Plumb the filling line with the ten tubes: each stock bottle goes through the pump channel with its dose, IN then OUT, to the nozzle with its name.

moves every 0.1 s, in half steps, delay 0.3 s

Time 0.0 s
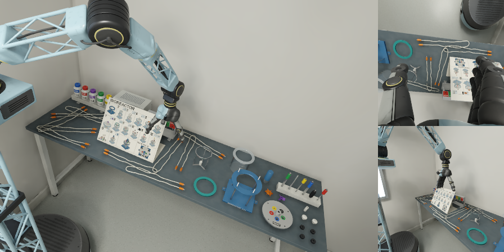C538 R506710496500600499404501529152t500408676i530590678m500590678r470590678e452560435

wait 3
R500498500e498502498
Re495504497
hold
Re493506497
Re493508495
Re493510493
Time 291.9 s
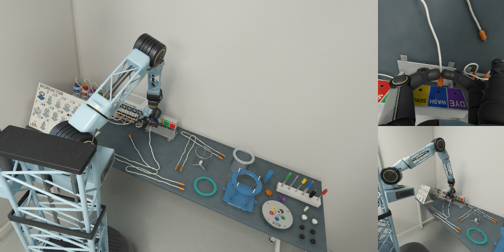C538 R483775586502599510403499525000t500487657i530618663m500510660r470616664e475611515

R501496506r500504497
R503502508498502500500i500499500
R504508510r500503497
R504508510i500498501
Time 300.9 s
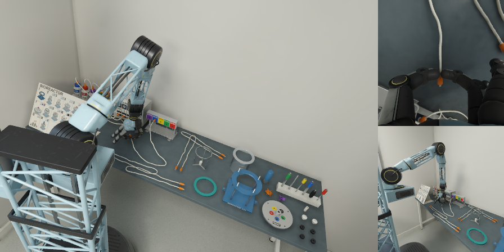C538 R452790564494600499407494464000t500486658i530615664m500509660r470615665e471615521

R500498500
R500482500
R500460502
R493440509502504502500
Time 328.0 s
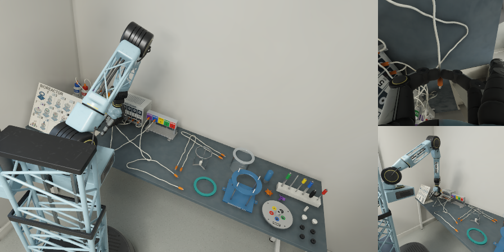C538 R423770571487599508432497427000t500487657i530616665m500508660r470615664e461602516

R501470567497562519500t500508496i500498502m500487493r500498501
R500474565495562519500
R502494564493560519500t500509495i500498501m500486491r500498501
R502518564495558519500t500510494m500485490r500498501
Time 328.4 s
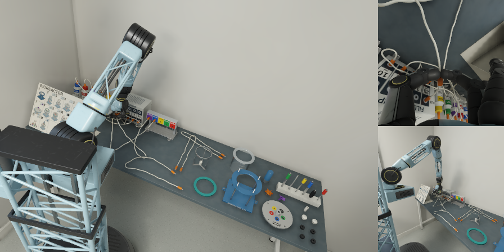C538 R423765583482598513409489461000t500487658i530615665m500508660r470614666e463602515

R504540560496544515500
R504548552497526509500t500511493i500498501m500483489r500499501
R503542542499512504500
R503528534t500512493i500498502m500482488r500498502
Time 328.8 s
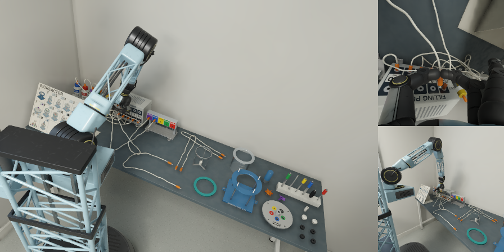C538 R423762597476595518403475506000t500487658i530612667m500508660r470611667e465607518

R503514520
Rt500513492i500498501m500481487
Rm500480486r500498501
hold
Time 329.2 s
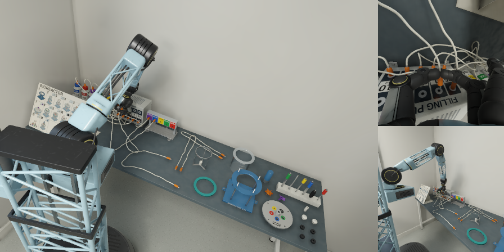C538 R424771608474594521408469524000t500487658i530610668m500508660r470610668e466617525

Rt500514491i500498501m500478485r500498501
hold
Rt500515490m500477484r500498501
Rt500516490i500498501m500476483
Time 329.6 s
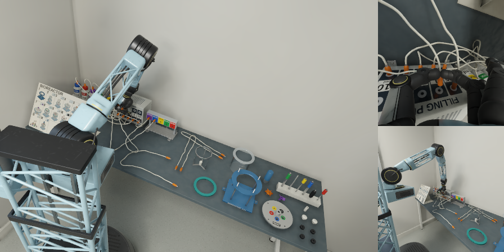C538 R425772610474594521408469523000t500487658i530608669m500508661r470607670e466618525

hold
Rt500517489i500498502m500475482r500498501
R502496500496500501500i500497502m500474481r500497502
R502492500490500504500i500494503r500494503
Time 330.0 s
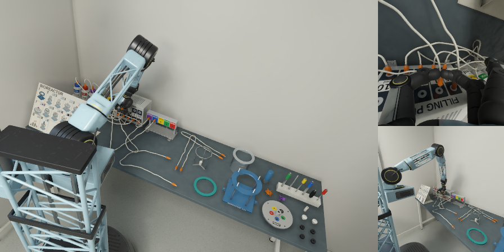C538 R425772610474594521408469523000t500487658i530606670m500508661r470606671e466618525

R502490502487502504500t500515490m500476483r500493504
R504488501485502505500t500514491i500494503m500478485r500493503
R502486500485500505500t500513491i500495502m500479486r500495503
R502488500485500505500t500513492i500496502m500480487
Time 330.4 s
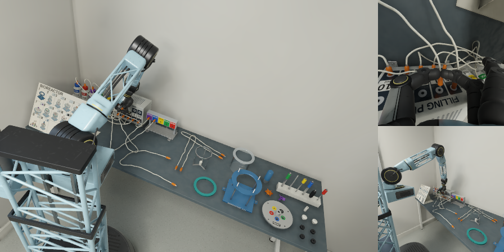C538 R425771609473595517408469525000t500488659i530601673m500508661r470602673e467618525

R503494504t500512492m500481487r500498501
R499502508496500501500m500482488
R499508508498500500500i500499501
R500510510t500511493
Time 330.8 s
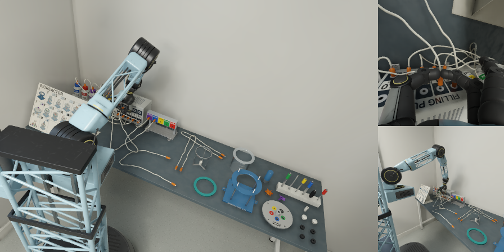C538 R426769609470595507409469529000t500487659i530596676m500508661r470596676e468621526

R502508512
R502506512
R499500508504498499500
R499492506508496499500
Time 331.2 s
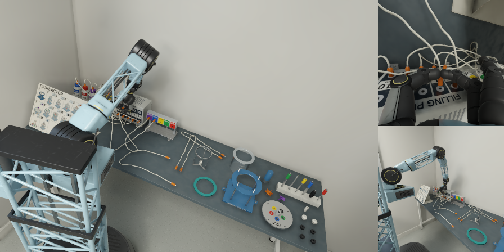C538 R425770611469595506409469529000t500487659i530595676m500508661r470595676e468623528

R499486506510494496500
R501484506512494496500
R502486510
R504488510506498499500
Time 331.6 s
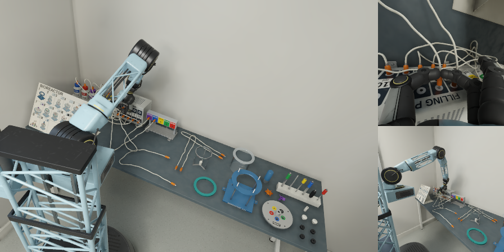C538 R425770612470595508409469527000t500487659i530595677m500508661r470595676e468624528

R504492512
hold
hold
hold
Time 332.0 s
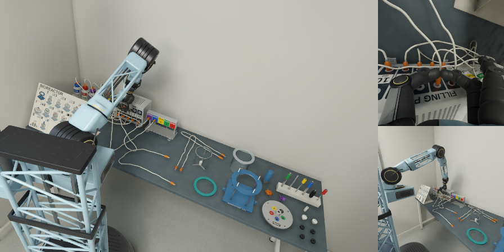C538 R425769612471595511408469523000t500487660i530595677m500507661r470595676e467621527

R507496515
R511496520t500518488i500503498m500475482r500503499
R514494526t500524482m500466472
R515492530t500524481i500501499m500466470r500501500
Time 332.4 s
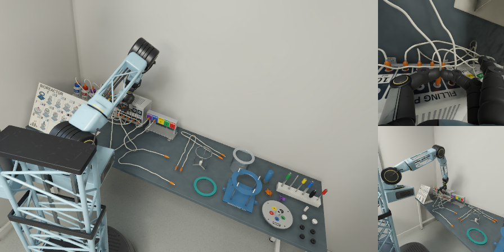C538 R425769612471595511408469523000t500487660i530595677m500507661r470595676e467621527

R512490526t500525480m500465469
R512488526i500498501r500498501
R514482526
R516478524
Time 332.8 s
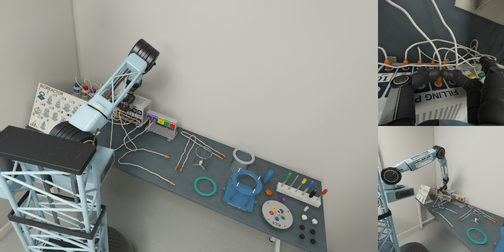C538 R426769614471595510408469523000t500487660i530597675m500507662r470597675e468623527

R514484524
R512490526
hold
hold
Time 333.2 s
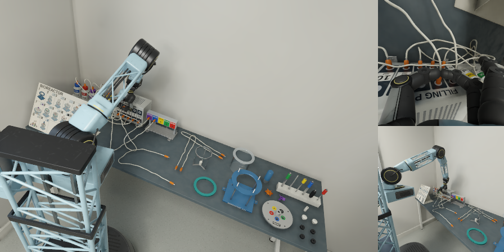C538 R426768613470595510408469523000t500488661i530595676m500508662r470596676e468623527

R506494511504500499500t500523482i500502499m500467472r500502499
R500498500502500500500t500511490i500514493m500482485r500513493
R499498496t500498496i500522487m500502496r500521487
R499496494t500492498i500520487m500510498r500522486
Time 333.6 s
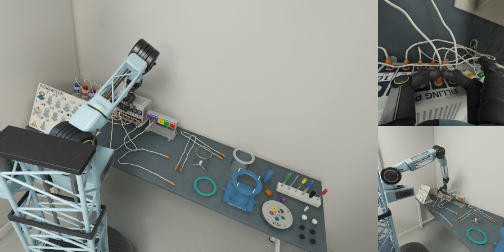C538 R426768613470595510408469523000t500488661i530595676m500508662r470596676e468623527

Rt500492498i500516489m500512499r500516489
Rt500493500i500511491r500511491
R498500498500498500500t500497500i500507494m500504501
R500500498m500500501
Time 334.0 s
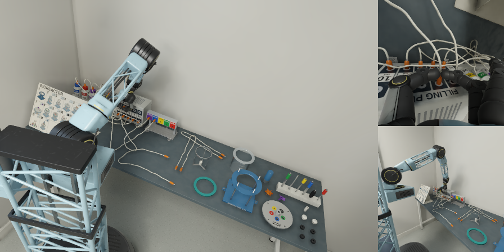C538 R426768613470595510408469523000t500486658i530613666m500510659r470614666e468622527

R500500500i500505496m500499500r500504496
R502498500i500505496
R505480495
R512460488498502500500
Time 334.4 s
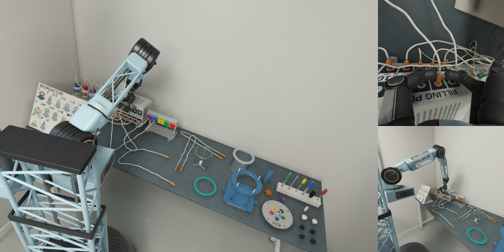C538 R426768613470595510408469522016t500480658i530620661m500519660r470621660e468622526

R524448472
R537450455498502500500
R556468436496508499500
R573484423494518499500
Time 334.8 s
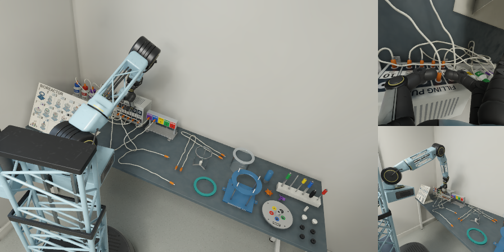C538 R427762611470595510408469523015t500480658i530625657m500518660r470621660e469619524

R583498422489534498500
R589502427485550494500
R588504429483556493500
R588504429483558493500
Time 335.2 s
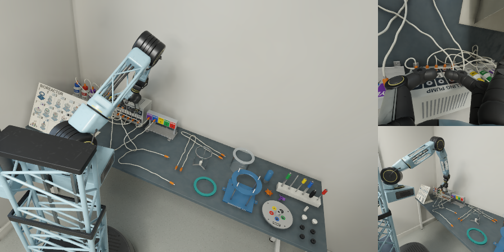C538 R440757597472596510410471533015t500480658i530625657m500518660r470621660e474608513

R592504428485558494500
R592504428487556494500
R588516429489556492500
R586526431489556492500
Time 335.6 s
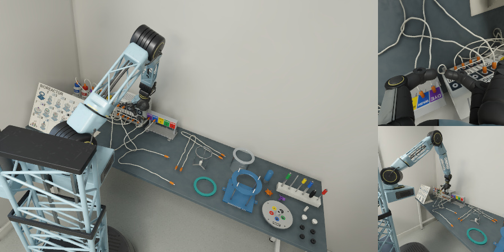C538 R457758583479597509428478566015t500480658i530625657m500518660r470621660e473599506

R584530434490556491500
R588530431492556491500
R588526431492556491500
R586526429495556493500
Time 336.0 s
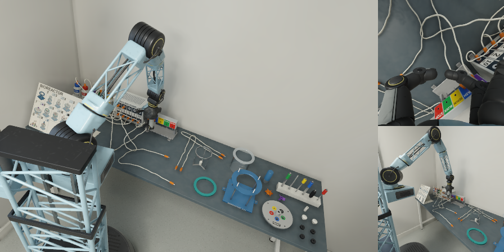C538 R479762566488599508466488593015t500480658i530625657m500518660r470621660e473595502

R586526431497556492500
R584528434497554492500
R567540449497542492500
R543556465497528494500
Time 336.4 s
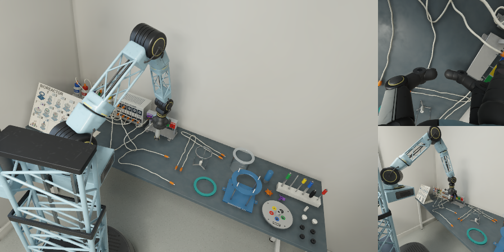C538 R498767551496600508508493599015t500480658i530625657m500518660r470621660e474595501

R521558482499514496500
R509548492500506498500
R502526498
hold
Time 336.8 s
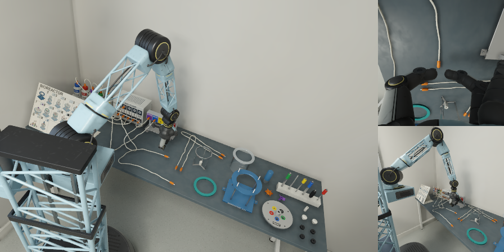C538 R510777541502600506535494594015t500480658i530625657m500518660r470621660e479600502

hold
hold
R500516500
R498534502
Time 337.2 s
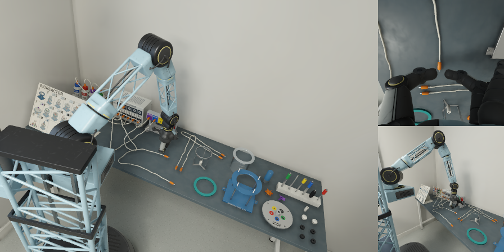C538 R511782540502600506536493593015t500480658i530625657m500518660r470621660e482605505

R498546502500498500500
R499550504
R498546502502498500500
R500540502
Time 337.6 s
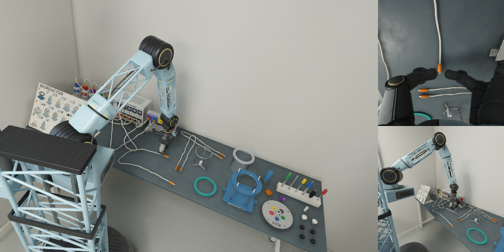C538 R511786541502600506536494593015t500480658i530625657m500518660r470621660e483608507

R500530500
R498524500t500502500m500498500r500503497
R500516500t500505500m500495500
R500510500
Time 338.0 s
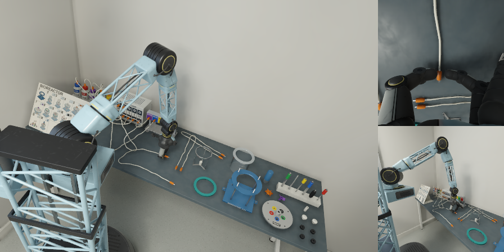C538 R511795541502600507535493594015t500480658i530625657m500518660r470621660e487616510

Rt500504500m500495500
R500502500t500504500m500495500
R500502500m500495500
Rt500504500m500495500
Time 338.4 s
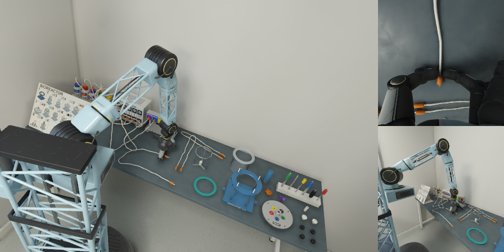C538 R511799541502600507535493594008t500483658i530625657m500514660r470620661e489619511

Rt500500499i500499500m500498499
Rt500503498i500497503m500493496r500502498
Ri500493506m500494496r500499500
R500502500i500493506m500494497r500499501
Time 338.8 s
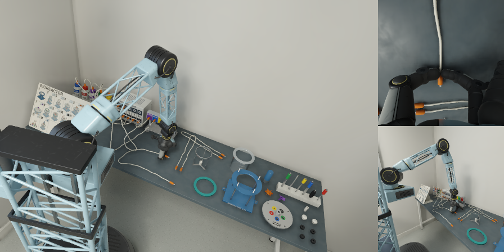C538 R511799541502600507535493594001t500486658i530625657m500510661r470620661e489620511

Ri500495504
Rr500502499
R500500500
R500488500i500505496r500501499
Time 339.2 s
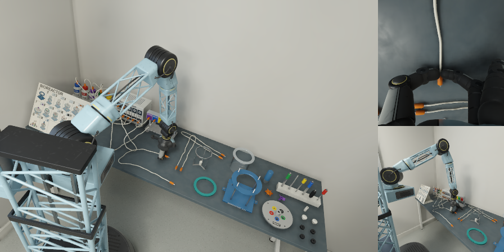C538 R511799541502600507535493594000t500486657i530616665m500510660r470616664e489620511

R500474500i500506495r500501499
R500456500
R500448500m500494497r500499501
R500462500
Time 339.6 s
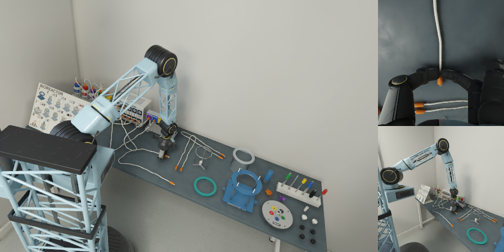C538 R511798541502600507535493594000t500486657i530615665m500509660r470618663e489619511

hold
Rm500495498r500502498
hold
hold
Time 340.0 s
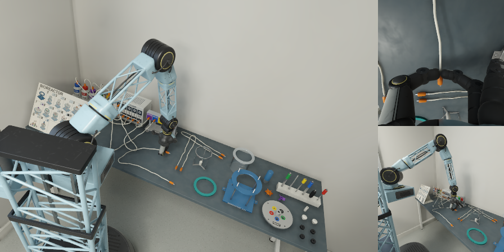C538 R511789541502600507535493594000t500486657i530616665m500509660r470618663e485611508

R497486505498494502500i500505496r500499500
R494468513495486507500
R491448522494476511500
R488434526493468517500e496470476
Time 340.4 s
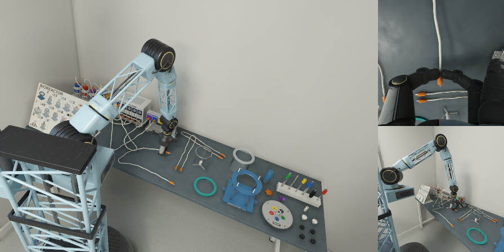C538 R511789541502600507534493594000t500486658i530616664m500509660r470620661e485611508

R487422532493462521500e505470467
R482410539496456525500
R480424542501450528500
R479452546505444532500
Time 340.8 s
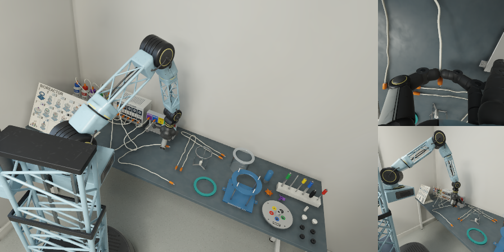C538 R508777546492600501516500599000t500486658i530621661m500509660r470618662e484606504

R479484548515444532500
R477504548523446531500
R477510544533448527500
R477510544540450524500
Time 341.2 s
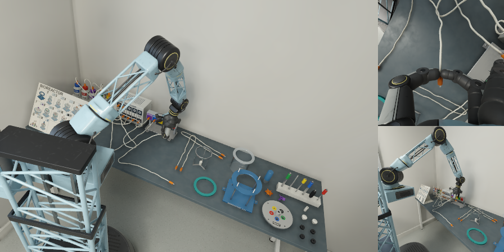C538 R503764555473596496477498597000t500486658i530621661m500509660r470618662e490604496

R478502542548456519500
R478494540551460514500
R478500538555462511500
R478518538558464507500
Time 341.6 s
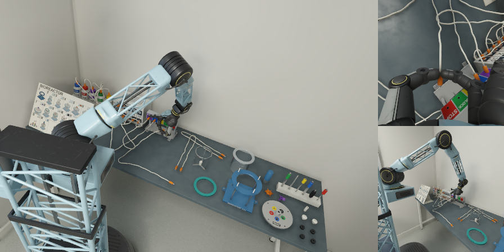C538 R498766565457590505445469578000t500486658i530621661m500509660r470618662e505616489

R482534541551472504500
R485538547541482503500
R487536547525490502500
R495528541512496500500
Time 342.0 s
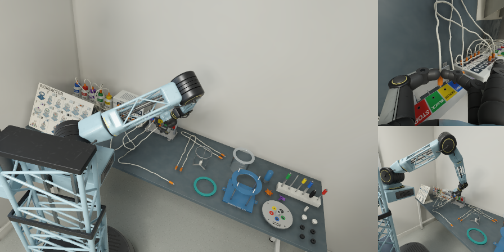C538 R494767573447581524430442542000t500486658i530621661m500509660r470618662e520628476

R496516527
hold
hold
R506494501496498503500
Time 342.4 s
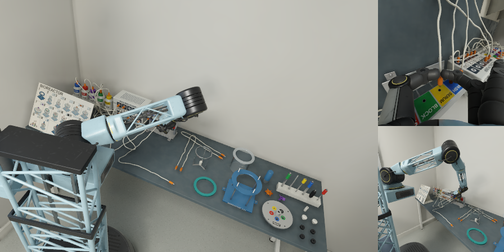C538 R492774583444577532428436528000t500486658i530621661m500509660r470618662e527643474

R513488506493494505500
R511492508r500500501
R502500510r500499501
R498506511i500499500
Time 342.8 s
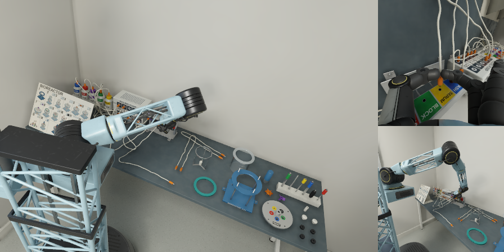C538 R493773583443576531429436528000t500486658i530621661m500509660r470618662e527645475

R498506511i500499501
R500506510r500499501
R500504510i500496503r500499501
R502498510504500497500i500499501m500495497r500498502
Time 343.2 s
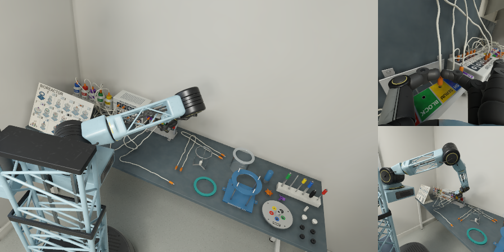C538 R493774586442576528429435528000t500486658i530620661m500509660r470617663e526646478

R505492507506500497500t500504498i500499501m500494496r500497502
R507488505508502497500i500498501m500493496r500496503
R507490507510502496500t500505498i500498502
R508492509t500506497i500498502m500492496r500496503
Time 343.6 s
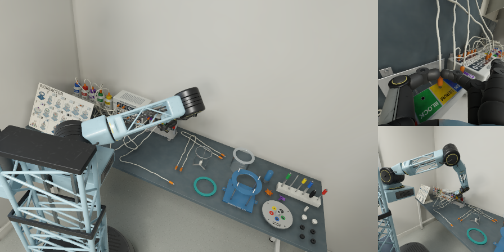C538 R493774587442576529428436527000t500486658i530618663m500509660r470616665e526647479

Ri500495503m500491495r500496502
Rt500504497i500498502m500495497
Rt500504498i500501499r500500499
Ri500507495r500503498
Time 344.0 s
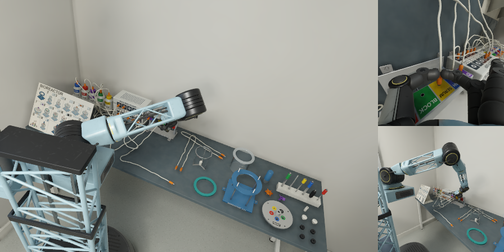C538 R493773587444576533428435525000t500486658i530617664m500508660r470612667e527646476

Rr500504498
Rt500505497m500494497r500503498
R506498511i500504497m500493496r500502499
R509498519t500506497r500502499
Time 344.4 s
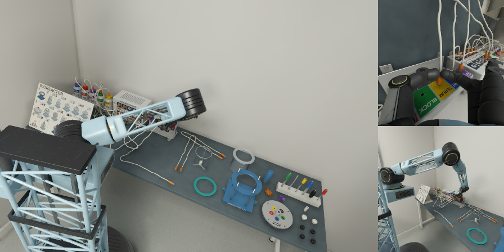C538 R494773587444576533428435525000t500485659i530613667m500509660r470610668e527646476

R510498525m500492495
R511498529t500507496m500491494
R510498525m500490494
R512496522
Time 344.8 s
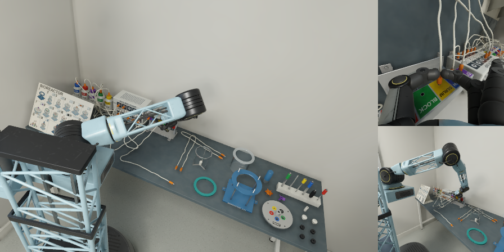C538 R494773588444576533428435525000t500486658i530618663m500509661r470614665e527647477

R514492522t500508496m500488493
R517488519
Rt500509495i500499501m500487492
R512494522
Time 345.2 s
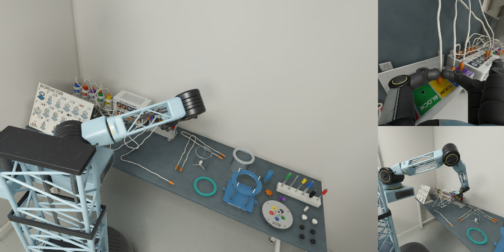C538 R495773588444576533428435525000t500486658i530619662m500509660r470615665e527648477

R510496523t500510494m500485491r500499501
hold
Rt500511494i500499501m500484490
Rm500483489r500501499
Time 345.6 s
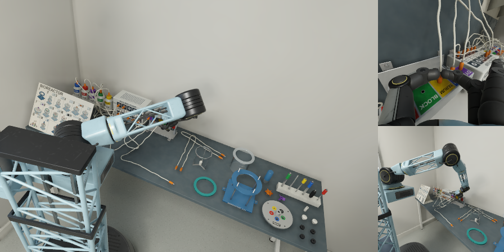C538 R495773588443576533428435525001t500486658i530618663m500510661r470615665e527647477

Rt500512493m500482489r500502498
R506496513t500509495i500500499m500486491r500504497
R502498502500502500500t500502497i500504497m500496495r500507495
R500498498t500496499i500507494m500506499r500508493
R499498496t500494499i500508493m500508499r500506494
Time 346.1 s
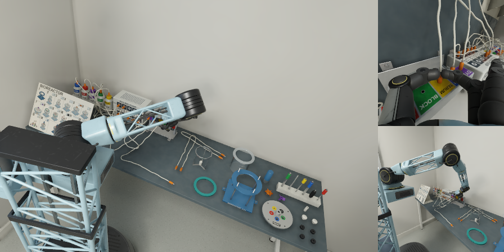C538 R495773588443576533428435525000t500486658i530617664m500510661r470614666e527647477

Rt500494500m500509500
Rm500505501
R500500498t500499500i500501499r500505496
hold
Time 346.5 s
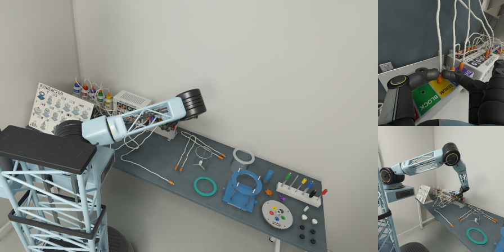C538 R495773588444576534428435526007t500483657i530622659m500513659r470620661e527647476

hold
Rm500499500r500504496
R502494498
R512480488
